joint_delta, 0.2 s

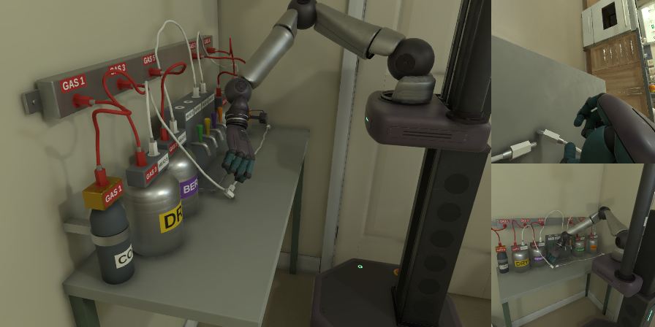R joints 22 71 56 96 -25 34 -118, 496 252 69, 38 25 -89, -71 69 -11, 14, tips 17 26 107, 17 68 107, 6 43 74, -10 40 66, -21 39 60. Torso joints 699. Base. Camera 250 1084 508, 22 -88 -41, -97 -24 0

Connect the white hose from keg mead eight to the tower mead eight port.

R493521489487492493492503t500498500i500502501m500500500r500500500l500500500 B500500500
